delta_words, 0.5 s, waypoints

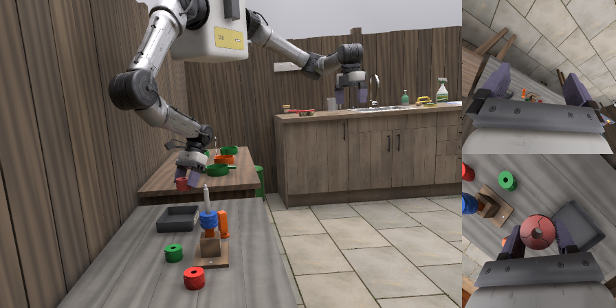R -176 285 1108, -32 86 -39, -77 0 63, 53. L 459 61 1318, -1 100 -3, 51 -2 -86, 94. Base. Camera 1188, -1 18 98, 100 7 0

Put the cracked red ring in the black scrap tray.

R left 48 down 96 away 99 cw 27 close 10 L right 0 B500500500
